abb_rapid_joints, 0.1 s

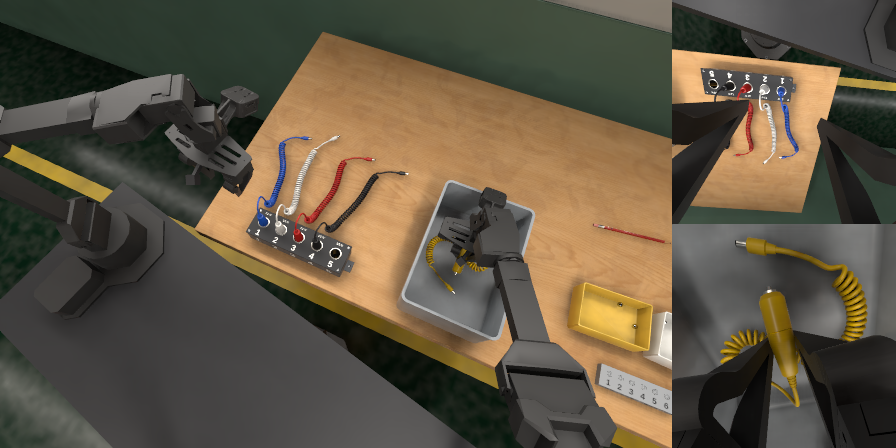R joints 30 39 73 0 69 19, 503 -213 40, -1 0 -100, -19 98 0, 19. L joints 48 -5 91 3 95 49, 276 220 282, -5 -2 -100, -3 100 -2, 66. Camera 145 -146 849, 29 25 -92, 58 -81 -4
T_ROB_R: MoveAbsJ [30.2,39.2,72.7,0.0,68.6,19.4], vmax, fine, tool0;
T_ROB_R: g_MoveTo 19.4;
T_ROB_L: MoveAbsJ [47.5,-4.6,90.6,2.7,95.1,49.2], vmax, fine, tool0;
T_ROB_L: g_MoveTo 66.0;

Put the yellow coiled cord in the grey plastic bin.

T_ROB_R: MoveAbsJ [30.2,39.2,72.7,-0.1,68.6,19.4], vmax, fine, tool0;
T_ROB_R: g_MoveTo 50.0;
